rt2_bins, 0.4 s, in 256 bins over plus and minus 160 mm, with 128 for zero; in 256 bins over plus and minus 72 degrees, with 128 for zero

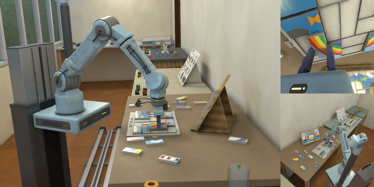R 586 -29 41, -5 11 -99, -42 90 12, 34. Base. Camera 1148 -1311 532, -44 86 -25, 90 44 -4

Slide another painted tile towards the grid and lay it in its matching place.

0 128 128 122 128 128 128 170 128 128 128
